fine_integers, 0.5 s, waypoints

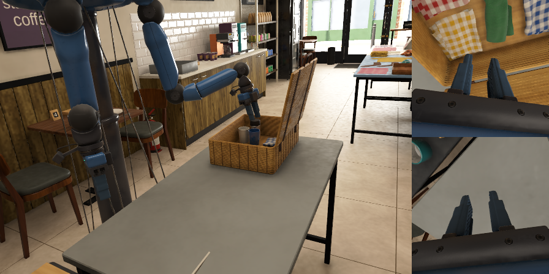R 316 -396 1011, 13 -5 -99, -85 50 -14, 29. L 458 416 1015, 26 2 -97, 40 91 13, 26. Base. Camera 998 -923 1451, -49 80 -34, 87 50 -7
31607,-39571,101060,-15126,26415,-1661,2878,45778,41632,101457,6216,28192,1140,2644,0,0,0

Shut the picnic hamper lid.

31612,-39564,101063,-15126,26416,-1661,2878,48115,43624,108674,9674,25704,2762,2644,2,13,1
